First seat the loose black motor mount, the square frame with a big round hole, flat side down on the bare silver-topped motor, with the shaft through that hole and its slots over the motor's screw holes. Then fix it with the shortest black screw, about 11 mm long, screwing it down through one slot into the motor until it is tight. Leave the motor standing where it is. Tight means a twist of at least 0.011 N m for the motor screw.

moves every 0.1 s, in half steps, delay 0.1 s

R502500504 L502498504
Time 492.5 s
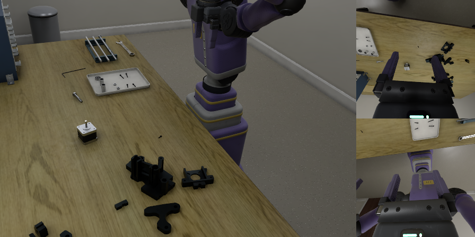C535 R482574522500600499456501590068e491545576 L524593470500600500544500410068e577561477

L500498502
L495500492496500506500
L489502479491500513500
L482502463485498519500e502506498
L474500446480498525500e506506498
L469496426472500532500e508512495
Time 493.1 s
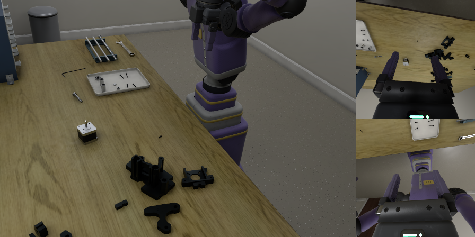C535 R482574522500600500456501590068e491545576 L520593463489599492545498411068e579563477

L466490408462502537500e510518493
L469482394452504537500e509524491
L474472381442506536500e511528489
L480462373432510535500e511530489
L486450373424514529500e509532489
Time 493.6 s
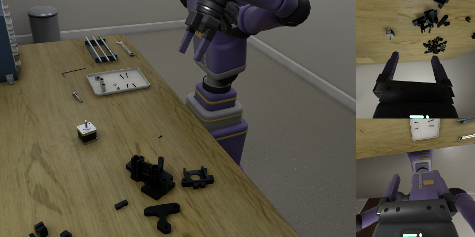C535 R482574522500600499456501590068e491545576 L511589434457579456545476414068e582570474

L492442380413516520500e507538488
L495438398404520510500
L491438422398526499500
L483444451393530487500
L473458482390534477500
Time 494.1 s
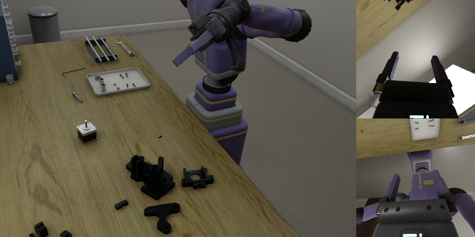C535 R482574522500600499456501590068e491545576 L508575407437525426536425444068e584578472

L463474512390538467500
L458490533391540463500
L465504542399538461500
L475522544409534456500
L485544539418532449500e483522489
